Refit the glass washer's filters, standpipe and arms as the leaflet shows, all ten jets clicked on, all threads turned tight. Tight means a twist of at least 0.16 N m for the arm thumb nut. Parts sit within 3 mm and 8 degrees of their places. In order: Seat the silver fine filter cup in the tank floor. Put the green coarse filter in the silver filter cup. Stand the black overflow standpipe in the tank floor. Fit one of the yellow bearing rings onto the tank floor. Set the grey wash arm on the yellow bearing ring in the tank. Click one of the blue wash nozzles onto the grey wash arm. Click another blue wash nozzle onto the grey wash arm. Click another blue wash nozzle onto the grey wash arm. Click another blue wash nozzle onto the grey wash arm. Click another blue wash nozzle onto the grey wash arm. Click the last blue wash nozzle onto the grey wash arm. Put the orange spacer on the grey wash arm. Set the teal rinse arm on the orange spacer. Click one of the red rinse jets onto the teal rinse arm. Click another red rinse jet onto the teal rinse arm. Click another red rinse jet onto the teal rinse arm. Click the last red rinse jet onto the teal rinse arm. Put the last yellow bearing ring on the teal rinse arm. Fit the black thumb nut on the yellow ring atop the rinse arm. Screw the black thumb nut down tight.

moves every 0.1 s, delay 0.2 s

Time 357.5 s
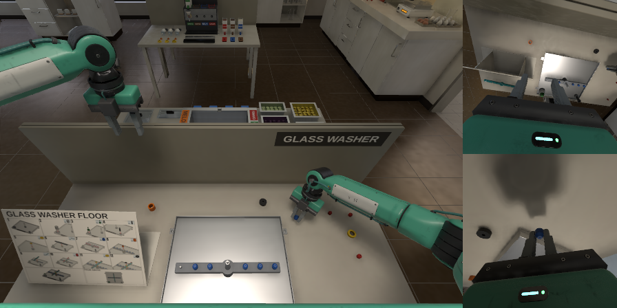C548 R563704343478594475575500433017e625616287 L430603357500600495600500501050e361552298 E500548

R450486480500497501500 L487551504499500500500e501517501
R451487479500497500500 L488551503499500500500
R451488478500497500500 L489551503498500500500
R450488479500497501500 L489551503
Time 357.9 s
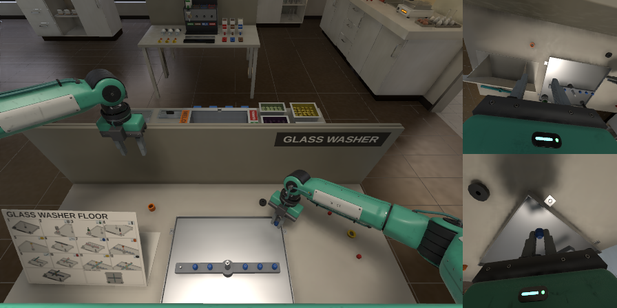C548 R540698334479594473578500437017e619619290 L425626360500600493600500501050e361560297 E500548

R450489478499497501500 L489552502499500500500
R450489479500498500500 L489552502498500500500e508520505
R450490478500497500500 L490552502e511520508
R450492478500497500500 L491552502499500501500e513522509
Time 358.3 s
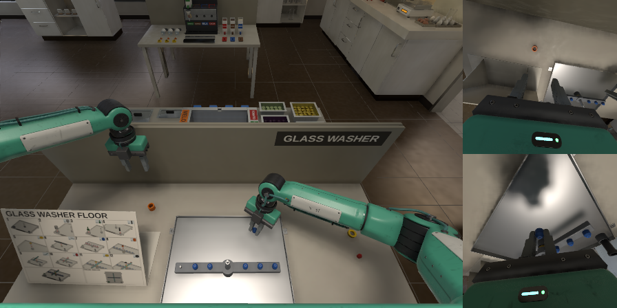C548 R515692324480594472581500441017e605624296 L419652362500599489600500501050e363572298 E500548

R450492478500497500500 L492551501498500500500e514524508
R450493478500497501500 L493551500498500500500e516526508
R450495479500498501500 L494552500499500500500e518527509
R450497478500498500500 L495551500499500500500
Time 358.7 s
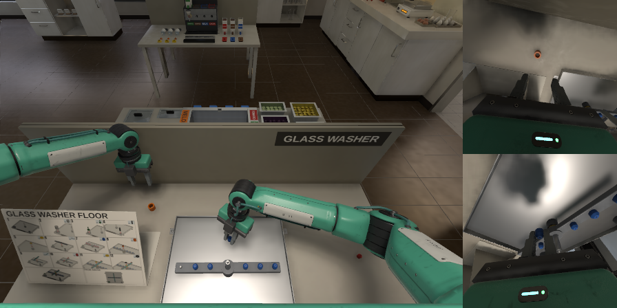C548 R496689316482594471583499444017e593628299 L415673363500599486600500501050e367579300 E500548

R451499477500497500500 L497548500498500500500
R453504478500497500500e454508498 L499538499
R457508480500498501500e457508494 L500525499
R469512486501498501500 L500511499500500501500
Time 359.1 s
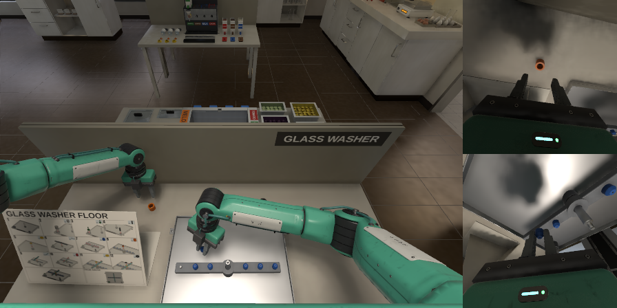C548 R473688306483594470585499448017e574631301 L413696363501598482600499501050e375591303 E500548

R483514491 L501502499
R494509495
hold
hold
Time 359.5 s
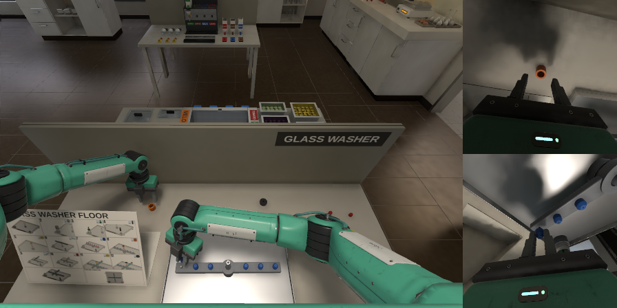C548 R459694300483594470587499450017e560634299 L413703363500598482600500501050e379596305 E500548

hold
hold
hold
R501499500 L502498499
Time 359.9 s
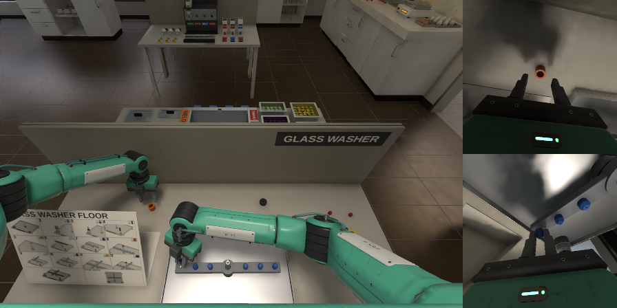C548 R459694300483594470587500450017e559634298 L412703363500598482600500501050e379595304 E500548

R502499500 L503498499
hold
hold
hold
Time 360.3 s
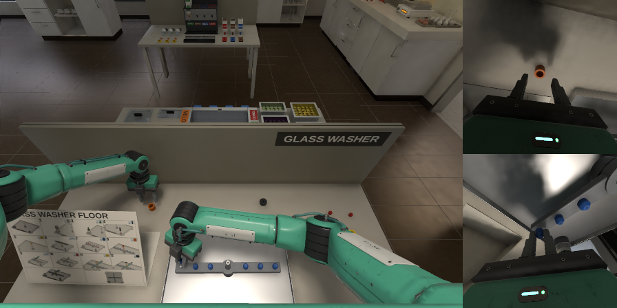C548 R459694300483594470587500450017e559634299 L413703363500598482600500501050e379595305 E500548

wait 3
R498501492
R495503487
R496506490
R499509496
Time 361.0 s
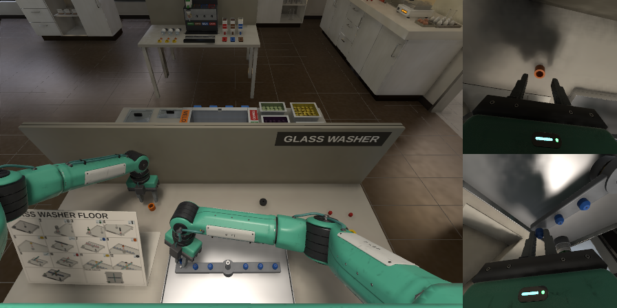C548 R458695299483594470587500450017e559635298 L413703363500598482600500501050e379595304 E500548

R501510499500500498500
R501510500500500497500
R501512499500500496500
R501515498500500495500
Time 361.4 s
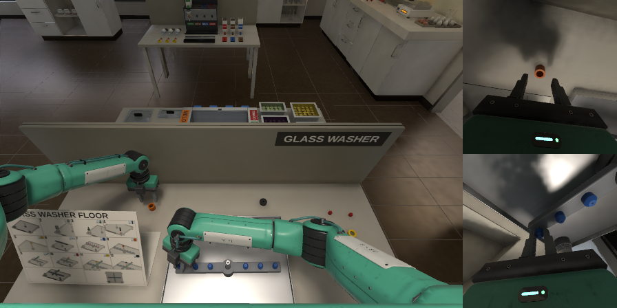C548 R457698297484594470587499450017e557635297 L413703363500598482600500501050e379595305 E500548

R500520498500500495500
R500525497500500496500
R501524497
R501515499
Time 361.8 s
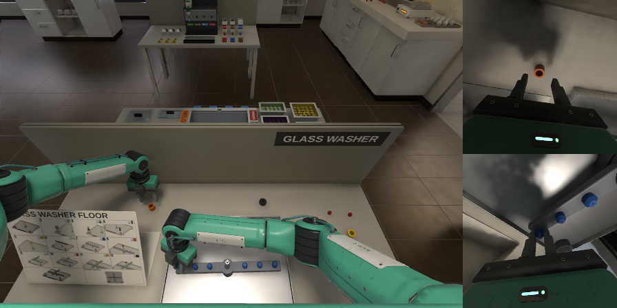C548 R456701297491595470587492451017e551635298 L412703364500598482600500501050e378596305 E500548

R502505500501500502500
R502496500501500505500e512504497
R502491500500500507500e515504497
R503489499500500508500
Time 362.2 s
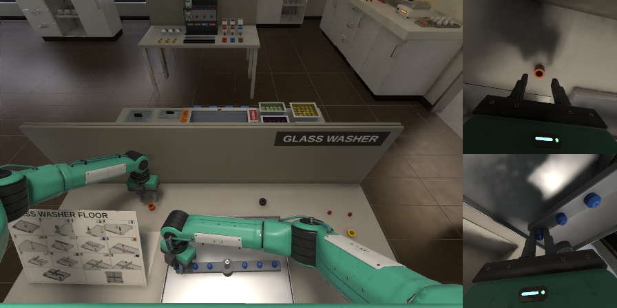C548 R456703297492595470587492451016e551635298 L413703364500598482600500501050e379596305 E500548

R503488498501500507500
R503488498500500506500
R503493499500500504500
hold
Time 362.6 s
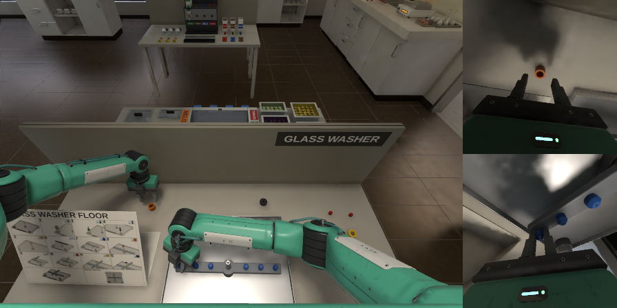C548 R457698296481593470587502450016e560636296 L413703363500598482600500501050e379595305 E500548

R503499499
hold
R503500499500500499500
R502504500500500497500
R502508501500501494519
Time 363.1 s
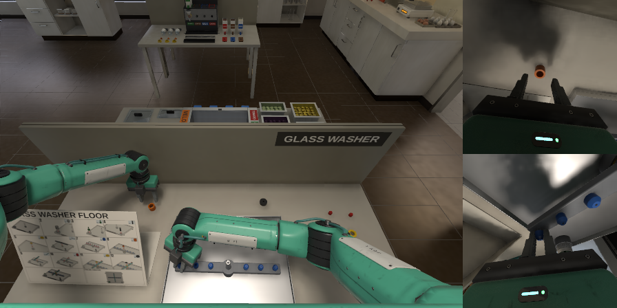C548 R457697296478593470587505450016e561636296 L413703363500598482600500501050e379595305 E500548

R502506500
hold
hold
hold
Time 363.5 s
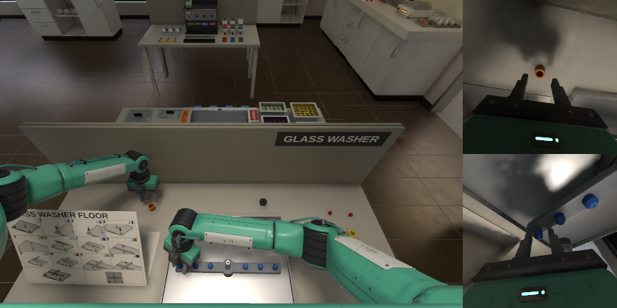C548 R457699297483594470586500450035e558636296 L413703363500598482600500501050e379595305 E500548

hold
hold
hold
hold
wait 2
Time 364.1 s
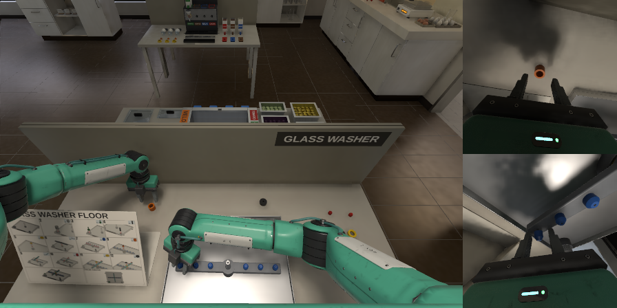C548 R457699297483594470586500450035e558636296 L413703363500598482600500501050e379595305 E500548

hold
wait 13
R501499500503500498500
R501499500506500497500
R501499499507500496500
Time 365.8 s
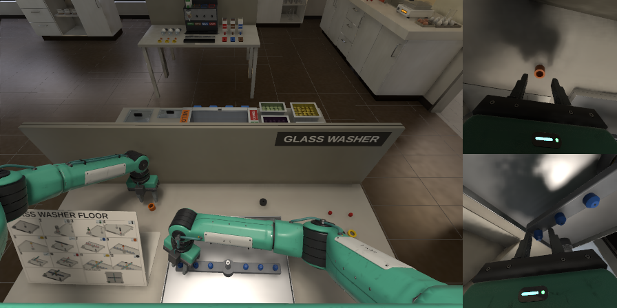C548 R457699297483594470586500450035e558636296 L413703363500598482600500501050e379595305 E500548

R501498499507500496500
R500498500507500496500 L501498499
R501498500507500496500
R501498500507501496500
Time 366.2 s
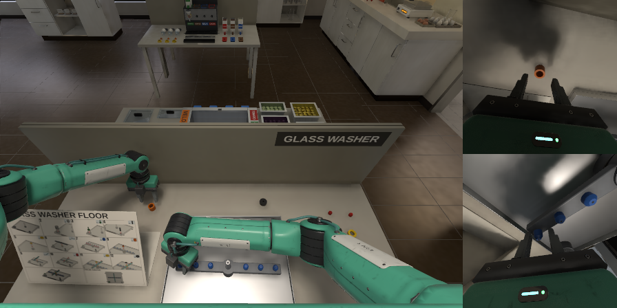C548 R457699297489597481586500450035e555635298 L413703363500598482600500501050e379595305 E500548

R501499499507501496500
R501499499507500496500
R501499500507500496500
R501499499507500495500
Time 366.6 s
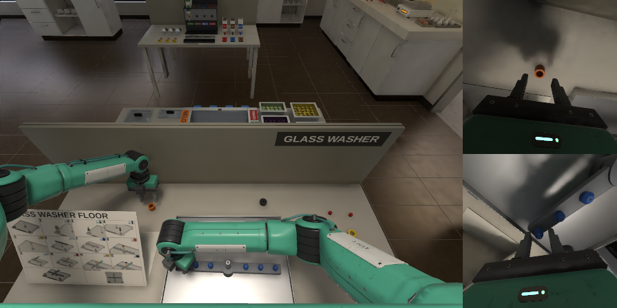C548 R457699297494599490586500449035e553634298 L413703363500598482600500501050e379595305 E500548

R501499499507500495500
R501499500507500496500
R501498500506501497500
hold
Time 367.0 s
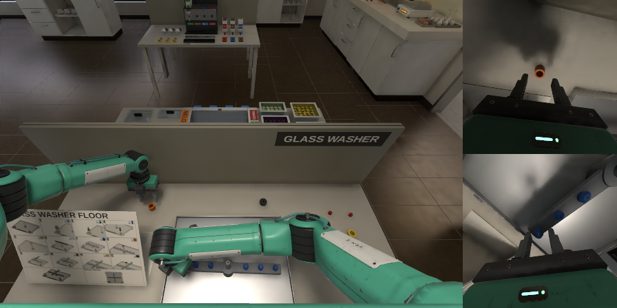C548 R457699298501600501586499449035e549633299 L413703363500598482600500501050e379595305 E500548

R501499499501500499500
hold
R501499499500500500465
hold
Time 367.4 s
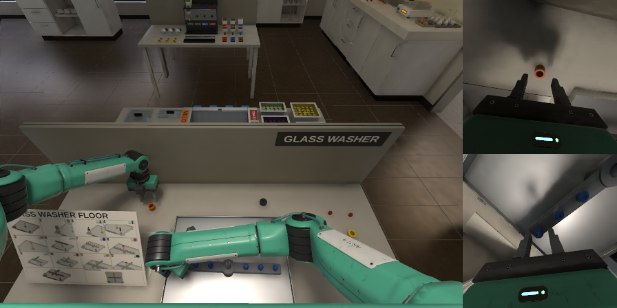C548 R457699298504600506585499448035e547632299 L413703363500598482600500501050e379595305 E500548

hold
hold
hold
hold
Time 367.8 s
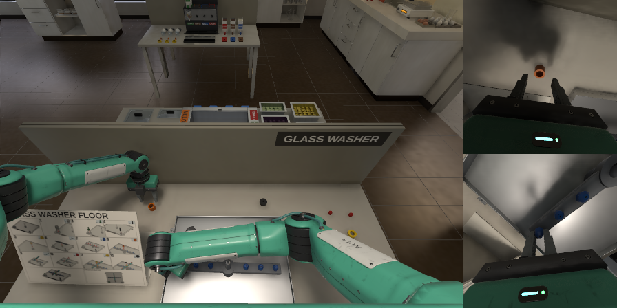C548 R457699298504600506586499448016e547632299 L413703363500598482600500501050e379595305 E500548

hold
hold
R502500499
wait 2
R502500499498500502500e504503498
R502499499495500503500e507504498
R502499499494500504500
R502499500494500504500
R502499500493500504500
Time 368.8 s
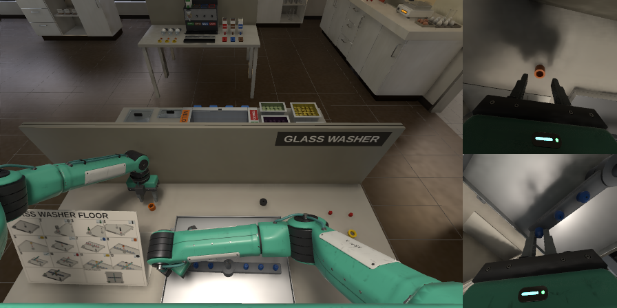C548 R457698298502600502586500448016e549633299 L413703363500598482600500501050e379595305 E500548

R502499499493500504500
R502498499493500504500
R502498499493500504500
R502499500493500504500
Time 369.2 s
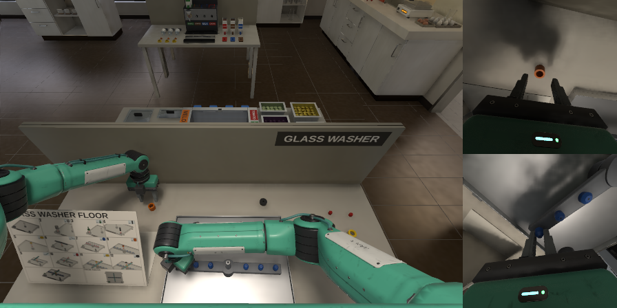C548 R457698298495600492586500448016e553634299 L413703363500598482600500501050e379595305 E500548

R502499499493500504500
R502499499493500504500
R502499499493500503500
R502498500494500503500
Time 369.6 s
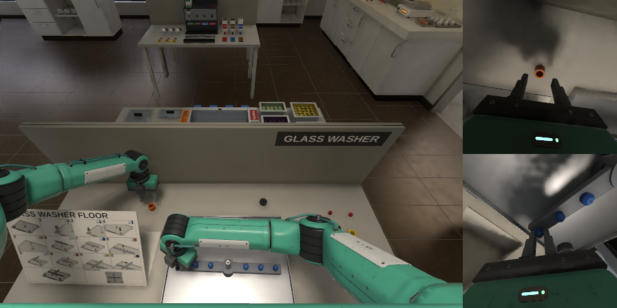C548 R457698298489598482586500449016e556634298 L413703363500598482600500501050e379595305 E500548

R502497500494500504500
R502495499
R503492500498500501500
R505492504
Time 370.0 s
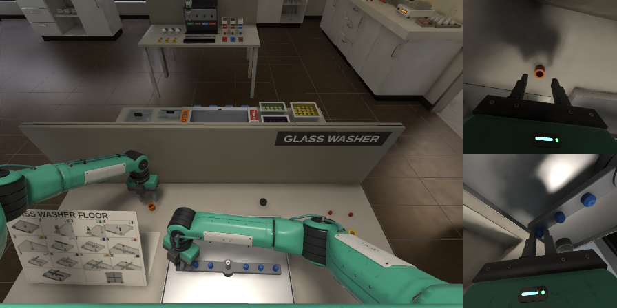C548 R457697298483595472586500449016e558635298 L413703363500598482600500501050e379595305 E500548

R507495508
R508498506
hold
R507499500500500498500
